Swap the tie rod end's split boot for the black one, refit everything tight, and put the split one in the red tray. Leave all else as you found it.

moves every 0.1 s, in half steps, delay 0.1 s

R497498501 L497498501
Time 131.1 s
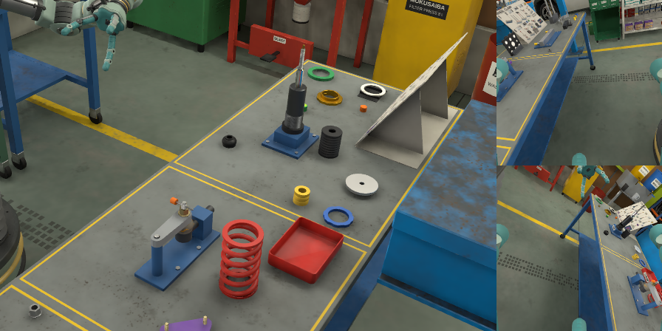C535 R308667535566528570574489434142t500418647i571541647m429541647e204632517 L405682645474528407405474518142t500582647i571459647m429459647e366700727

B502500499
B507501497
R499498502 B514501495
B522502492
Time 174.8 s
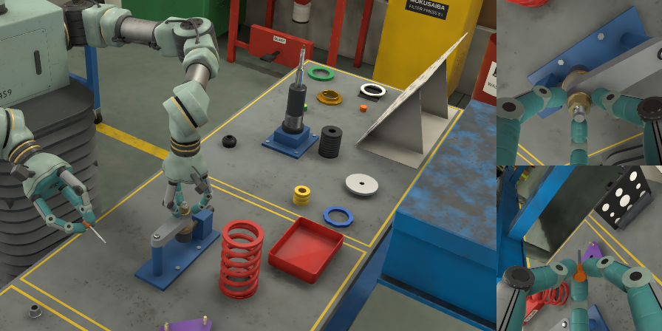C535 R438685465572544447452588507008t500489646i511506646m489506646e347702469 L478713514500600500429500430030t500523646i520489646m480488647e477646584

Ri481493489 L499496502498626499500
L499498504500620500500
L499498502500582500500
L499498504500540500500
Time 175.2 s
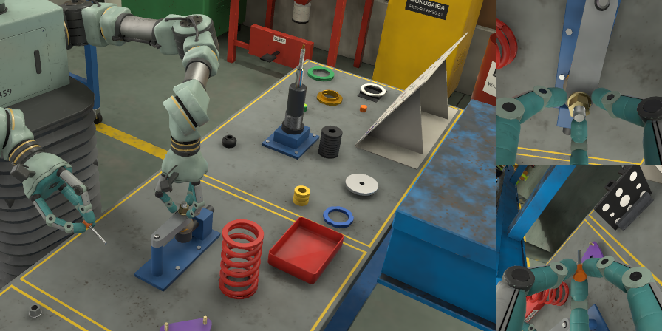C535 R438685465572544447452588507008t500489646i511506646m489506646e347702469 L478713514500600500400500500030t500523646i520489646m480488647e477645584

hold
hold
L499498502500500500500
hold
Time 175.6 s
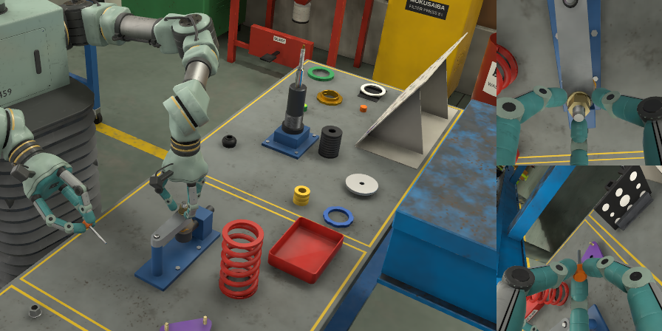C535 R438685465572544447452588507008t500489646i511506646m489506646e347702469 L478713514500600500400500509030t500523646i520489646m480488647e477645584

hold
hold
hold
L499496504500510500500t500496501i497502501m505503500
L499496504500518500500
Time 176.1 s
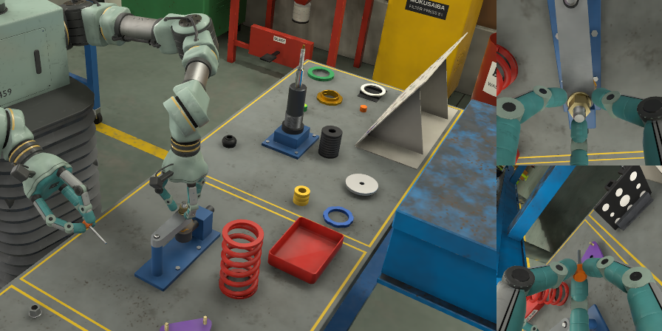C535 R438685465572544447452588507008t500489646i511506646m489506646e347702469 L478713514500600500401500511028t500522646i519489646m481489647e477645584

L499496502500516500500t500495500i496502500m505503499
Lt500494500i495503500m505503500
Lt500494500i495503500m505503500
L499498504500492500500t500497500i495503500
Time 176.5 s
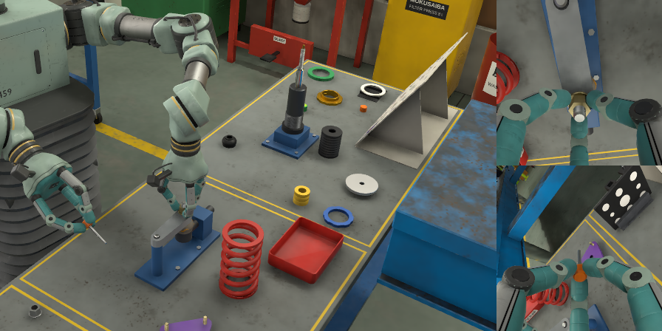C535 R437685465572544447452588507008t500489646i511506646m489506646e347702469 L478712513500600500402500518017t500516647i514492647m486492647e476645584

L499498504500454500500i498501499m502501499
L499498504500412500500t500493497i493504496m507505496
L499498502500380500500t500489495i487506493m512508493
L499498502500372500500
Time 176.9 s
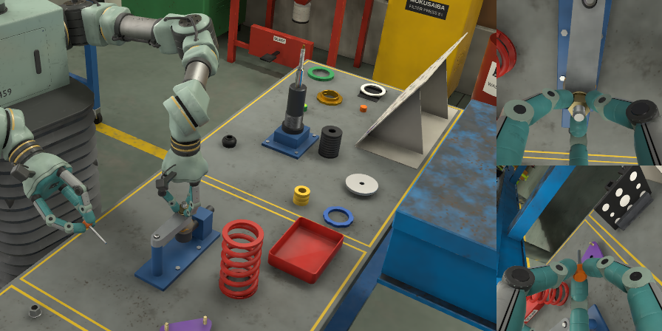C535 R438685465572544447452588507008t500489646i511506646m489506646e347702469 L478712514500600500401500484015t500515647i514493647m487492647e477645584

L499498502500370500500t500489495i487506493m512509493
L499498504501370498500t500488494i485507492m514510492e502520501
L499498504501368498500t500487493i484508490m515511490
L499498504500368500500i484508491
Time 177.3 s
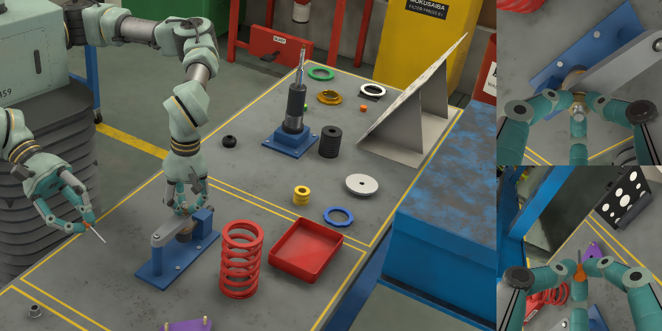C535 R437685465572544447452588507008t500489646i511506646m489506646e347702469 L478712514500600500445500417014t500515647i513493647m488492647e477647584

L499498504498370499500m515511491
L499498502498370499500
L499498502500370500500
L499498502500368500500
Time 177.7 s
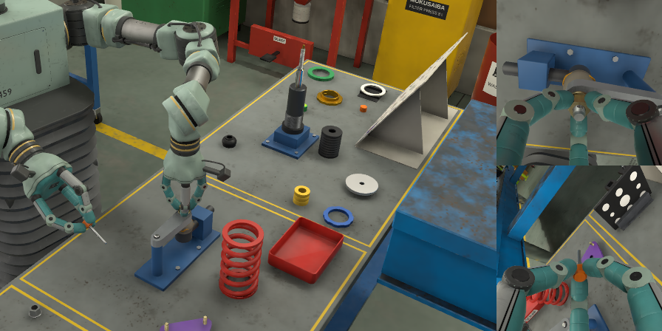C535 R438685465573544447452588507008t500489646i511506646m489506646e347702469 L478712514500600500523500403013t500515647i513493647m488492647e478650584

L499498504500370500500e500524494
L499498504501370498500
L499498504500370500500
L499498504500368500500
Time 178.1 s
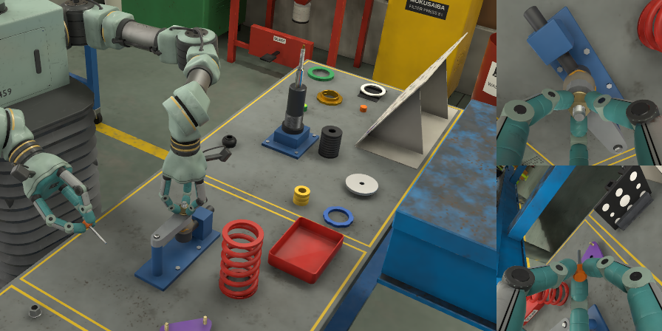C535 R438685465572544447452588507008t500489646i511506646m489506646e347702470 L478712513500600500592500460013t500515647i513493647m488492647e478654584

L499498504500368500500
L499498504500370500500
L499498502500370500500
L499498504500370500500e497530490
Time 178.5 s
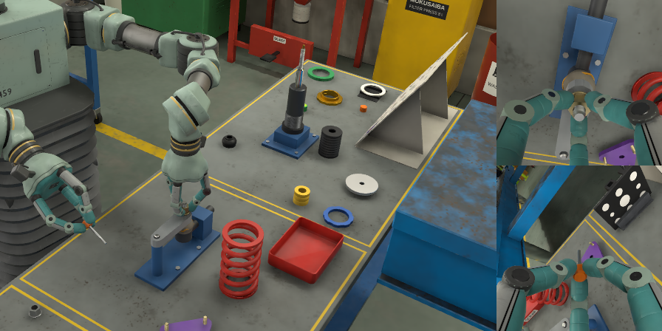C535 R438685465572544447452588507008t500489646i511506646m489506646e347702470 L478712514500600500595500531013t500515647i513493646m488492647e478657584

L499498504502370501500
L499498504502370501500
L499498504500370500500
L499498504500368500500i484507491m514511491
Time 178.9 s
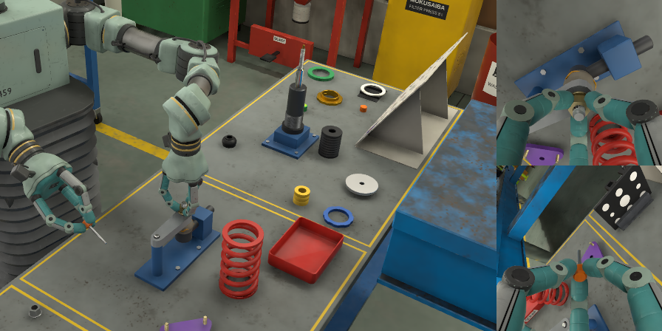C535 R438685465572544447452588507008t500489646i511506646m489506646e346702470 L478712514500600500542500591013t500515647i513493647m487492647e478661584

L499498502500370500500
L499496502500376500500
L499492502500416500500
L499488502500458500500
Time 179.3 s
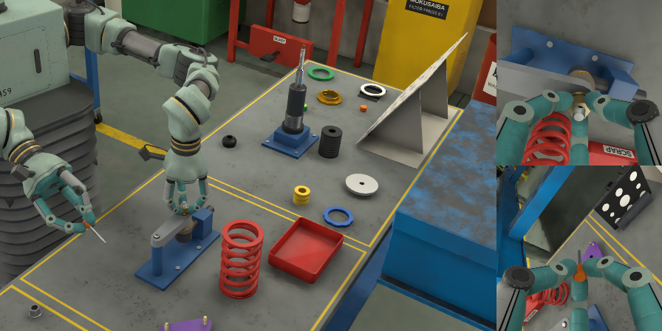C535 R437685465572544447452588507008t500489646i511506646m489506646e346702470 L478712514500600500465500594013t500514647i512492646m487493647e478665583

hold
hold
hold
hold
L499478504i486509492
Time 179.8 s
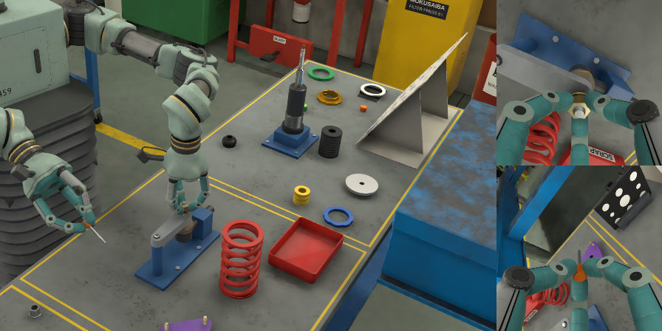C535 R437685465572544447452588507008t500489646i511506646m489506646e346702470 L478711514500600500456500590013t500515647i512492646m487493647e478666583

L499458504
L499440504
L495440513500504500500
L485462544500516500500
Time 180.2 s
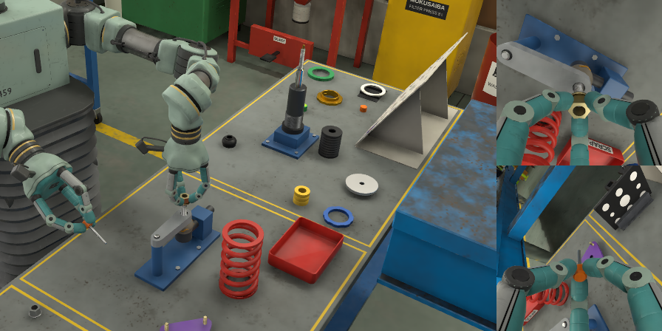C535 R438685465573544447452588507008t500489646i511506646m489506646e346702470 L478703514500600500456500590013t500515647i512492646m487493647e478660583

L476490581500528500500
L469514610500538500500
L464522621500542500500m516509491
L464528623502544501500
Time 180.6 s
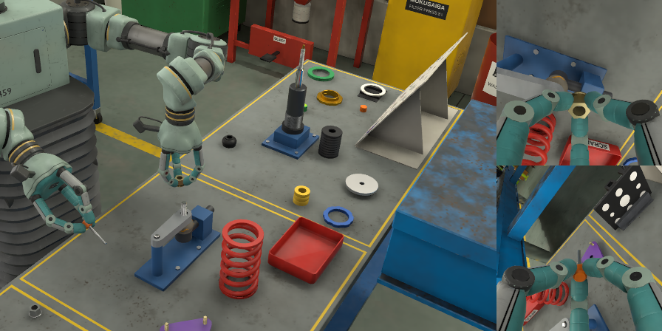C535 R438685465573544447452588507008t500489646i511506646m489506646e346702470 L473703530500600499476501597013t500514647i512492646m487493647e485662598

L464534617502544501500e529540592
L468550601501540503500
L472572584501532503500
L482596557502520501500
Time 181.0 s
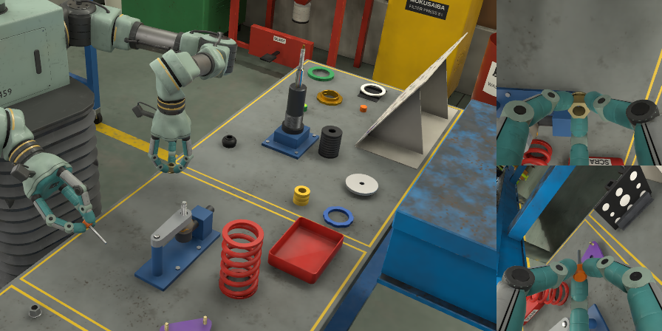C535 R438685465573544447452588507008t500489646i511506646m489506646e347702469 L467712549500600499501501600013t500514647i513492646m487493647e489670614

L489612534502508501500t500491496i490507495m511507494
L494612515
L498602506
L499576502i490507494
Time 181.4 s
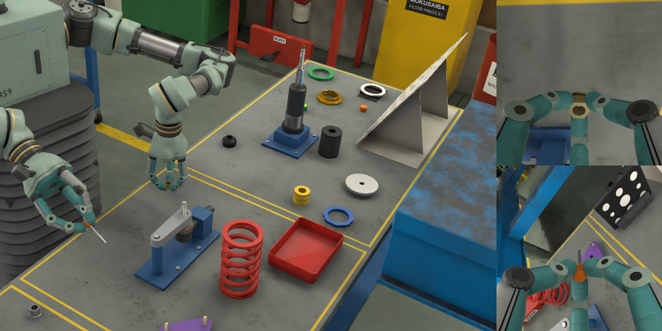C535 R438685465572544447452588507008t500489646i511506646m489506646e347702469 L466732554500600500504500600014t500515647i513492647m487492647e488683619

L497554501
L498534499i489507493m512508493
L498524499i490507494m511507494
L500514500
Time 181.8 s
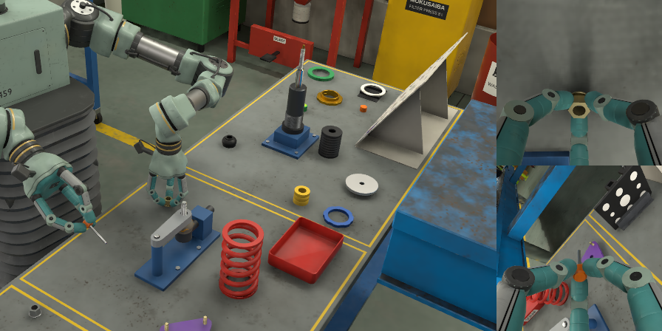C535 R438685465572544447452588507008t500489646i511506646m489506646e347702469 L466740554500600500504500600014t500515647i513493646m487493647e487688620

hold
hold
Lt500492497i492505496m509506495
L499494502t500497499i497502499m503502499
L499470502t500501500i501500500m499500500
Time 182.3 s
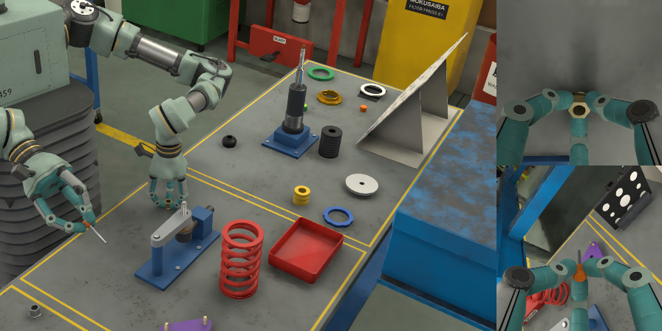C535 R438685465572544447452588507008t500489646i511506646m489506646e347702469 L466742553500600500504500600014t500515647i513493646m487493647e486689620

L499438502t500502500i502499500m498499500
L497406501t500503499i503498499m497499499
L497390501t500504499i503498499m497498499
L497382501t500511500i510494500m490494500
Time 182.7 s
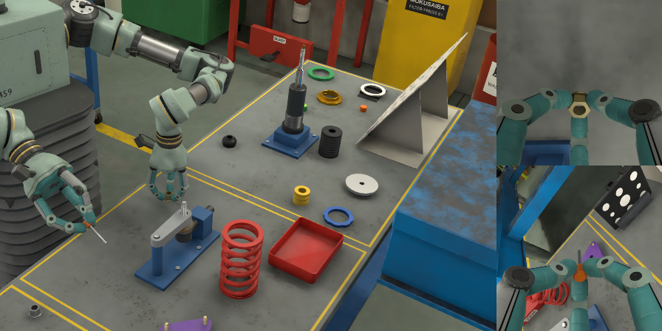C535 R438685465572544447452588507008t500489646i511506646m489506646e347702469 L466730553500600500504500600020t500518647i516491646m485491647e488681619

L498382499t500518500i516490500m484491500
L498394495500506500500t500518500i516491500m484491500
L501414487500514500500
L502446479500526500500i505497500
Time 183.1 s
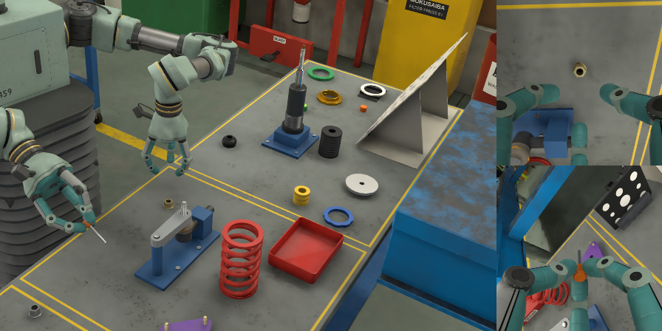C535 R438685465572544447452588507008t500489646i511506646m489506646e347702469 L466710553500600500506500600056t500537647i531482646m469483647e490667616

L501472475500536500500t500501500
L501490470500542500500m499499500
L501494468500544500500
L502496467500544500500
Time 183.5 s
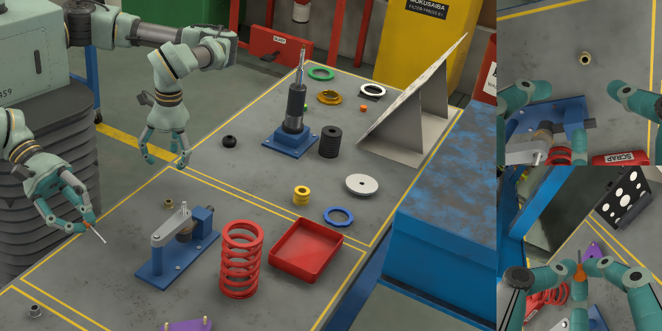C535 R438685465572544447452588507008t500489646i511506646m489506646e347702469 L466705549500600500525500597062t500540647i534481646m466481646e489663613

L502494467500542500500
L502496467500542500500
L502494467500544500500
L502496467498544499500
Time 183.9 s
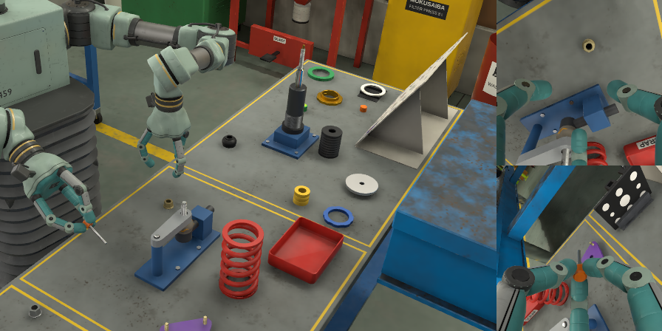C535 R438685465572544447452588507008t500489646i511506646m489506646e347702469 L467705542500600501550500586062t500539647i534481646m466480646e488660607

L502494467498544499500
L501496468498542499500
L501494468500542500500
L501496468500542500500
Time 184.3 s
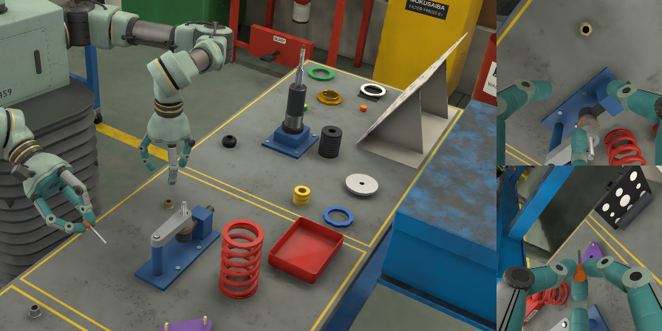C535 R438685465572544447452588507008t500489646i511506646m489506646e347702469 L468704535500600500574500567062t500539647i534481646m466480646e486656601

L502496467500544500500
L502494467498544499500
L501496468498544499500
L501494468498542499500
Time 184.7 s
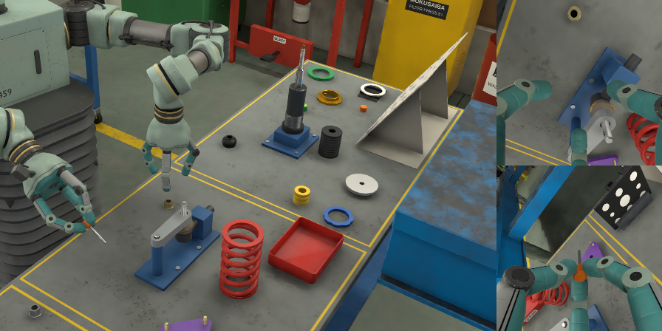C535 R438685465572544447452588507008t500489646i511506646m489506646e347702469 L468704529500600501588500547062t500539647i534481646m466480646e484654597

L501496468500542500500
Rt500509496i481492489m520491487 L502494467500542500500
L502496467500544500500
L504496467498544499500
